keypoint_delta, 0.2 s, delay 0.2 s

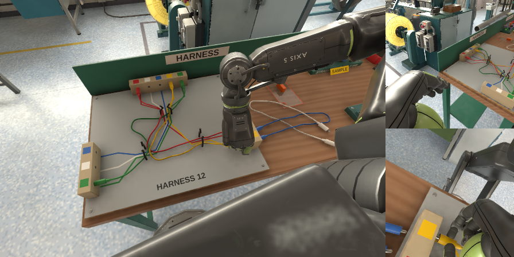R 136 451 250, 8 97 22, 15 21 -97, 0, tips 16 35 106, 19 57 110, 6 45 62, -10 43 56, -22 42 51. L -564 230 97, 60 79 -12, -29 8 -95, 96, tips 15 12 123, 21 -106 124, 4 -106 125, -13 -107 122, -28 -104 102. Base. Head -23 57. Camera 487, 0 84 55, 100 0 0

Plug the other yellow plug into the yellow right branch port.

R514500505507500497503498505t505521488i506475477m500500500r500499500l500500501 L500500500499500499499500499 B500500500 E500500
